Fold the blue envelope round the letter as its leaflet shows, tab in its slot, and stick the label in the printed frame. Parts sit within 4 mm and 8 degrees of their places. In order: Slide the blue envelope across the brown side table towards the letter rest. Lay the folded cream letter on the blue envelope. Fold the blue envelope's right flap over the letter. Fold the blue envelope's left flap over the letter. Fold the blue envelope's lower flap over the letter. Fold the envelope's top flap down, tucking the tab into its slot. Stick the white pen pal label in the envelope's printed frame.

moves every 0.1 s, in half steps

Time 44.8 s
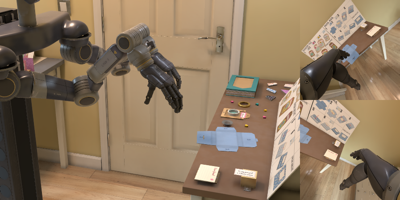C523 R512644585500600500590500457096t515488623i521606624m504606625r487607622l472604602e441647622 L513660668500600500410500544096t515512623i521394624m504394625r487393622l472396602e464658735

R497498500 L497498500
R497494500 L497494500
R496482498e502482499 L497480500e500482500
R496466498e500466500 L497464500e500466500
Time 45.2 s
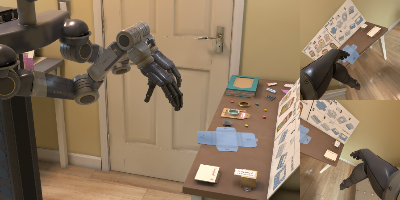C523 R512641585500600500590500457096t515488623i521606624m504606625r487607622l472604602e441645622 L513657668500600500410500544096t515512623i521394624m504394625r487393622l472396602e464656735

R496452498e502456499 L496452498e502456499
R497444500e503450498 L496446498e506452498
R497448500e503452498 L497450500e504454499
R497460500e500460500 L497460500e500460500
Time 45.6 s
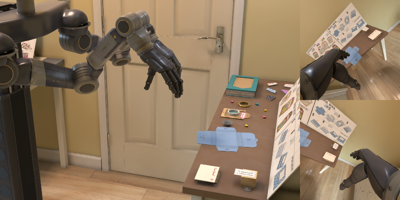C523 R512630585500600500590500457096t515488623i521606624m504606625r487607622l472604602e442634622 L513647668500600500410500543096t515512623i521394624m504394625r487393622l472396602e465645735

R497462500e500462500 L497460500e500462500
R497462500e500462500 L497460500e499462498
R496466498e497464500 L497464500e497466500
R496476498e496474501 L496476498e492474499
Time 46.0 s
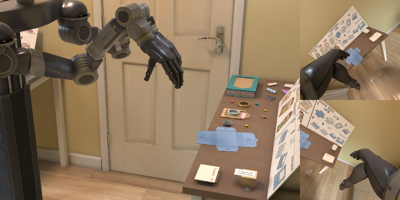C523 R512622585500600500590500457096t515488623i521606624m504606625r487607622l472604602e441626622 L513639668500600500410500544096t515512623i521394624m504394625r487393622l472396602e464637735

hold
hold
hold
hold
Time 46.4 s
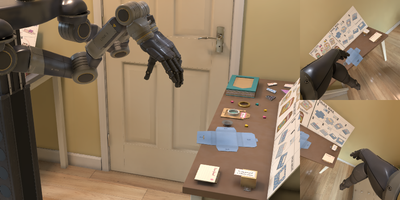C523 R512622585500600500590500457096t515488623i521606624m504606625r487607622l472604602e441625622 L513639668500600500410500543096t515512623i521394624m504394625r487393622l472396602e463636735

hold
B501500501
B505501505
B513503511
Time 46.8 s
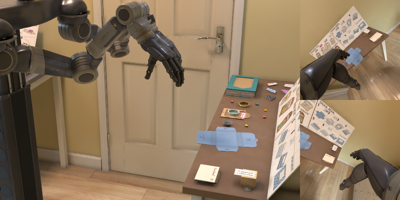C523 R513622586500600500591500458096t515488623i521606624m504606625r487607622l472604602e442625622 L514638669500600500410500543096t515512623i521394624m504394625r487393622l472396602e464636735

B522504517
B530506524
B536508530
B542509535
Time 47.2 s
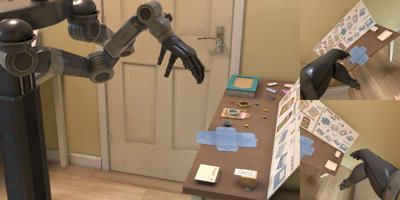C523 R532622593500600500594500465096t515488623i521606624m504606625r487607622l472604602e455625623 L526638676500600500406500535096t515512623i521394624m504394625r487393622l472396602e469636737

B547510539
B551511542
B553512544
B555513546
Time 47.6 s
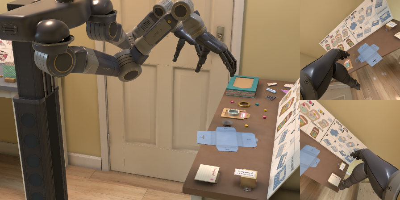C523 R560622608500600500597500478096t515488623i521606624m504606625r487607622l472604602e479624628 L543638689500600500403500522096t515512623i521394624m504394625r487393622l472396602e478636743

B555513547
B555513546
B552512543
B549511540
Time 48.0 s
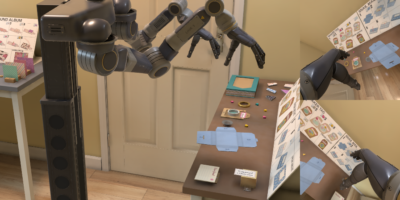C523 R587622628500600500600500491096t515488623i521606624m504606625r487607622l472604602e504625637 L559639707500600500400500509096t515512623i521394624m504394625r487393622l472396602e487636750

B544510537
B539508533
B533507528
B526505521
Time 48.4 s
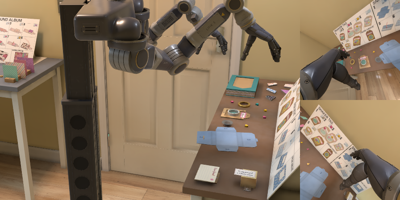C523 R604622644500600500600500501096t515488623i521606624m504606625r487607622l472604602e522625645 L568639719500600500400500499096t515512623i521394624m504394625r487393622l472396602e493636756

B518503515
B509502508
hold
hold
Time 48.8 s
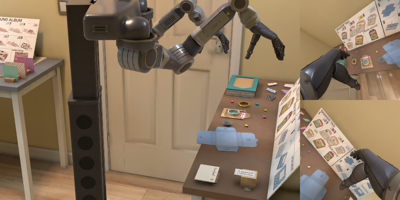C523 R607622648500600500600500503096t515488623i521606624m504606625r487607622l472604602e527625648 L570638722500600500400500497096t515512623i521394624m504394625r487393622l472396602e495636758

hold
hold
hold
L502500499
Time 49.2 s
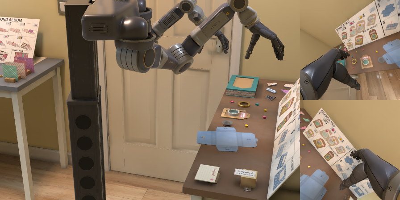C523 R607622648500600500600500503096t515488623i521606624m504606625r487607622l472604602e527625648 L570638722500600500400500497096t515512623i521394624m504394625r487393622l472396602e495636758

hold
hold
hold
Lt500503499i500496498m500499499
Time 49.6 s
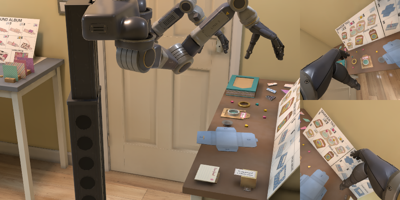C523 R607622648500600500600500503096t515488623i521606624m504606625r487607622l472604602e527624648 L569638722500600500400500497096t515512623i521394624m504394625r487393622l472396602e495636758

Lt499510495i500489494m500492496r500496498l500498499
Lt499517490i500483489m500488492r500489494l499493495
Lt502520486i500478484m500481486r500481487l499487490
Lt500515488m500486489r500481486l499485487
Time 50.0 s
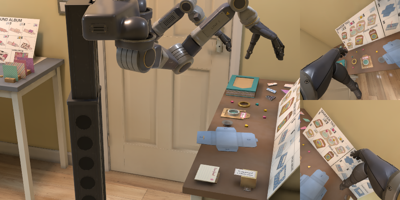C523 R607622648500600500600500503096t515488623i521606624m504606625r487607622l472604602e527624648 L570638722500600500400500497096t515528614i521379615m504382617r487383616l471390598e495636758

Lt501508492m500490492l498486486
Lt498503497i500497497m500494496r500494494
hold
R498500497t500503501i500497501m500497500r500497500l500498501 L499500496t500500499r500499499l499497496
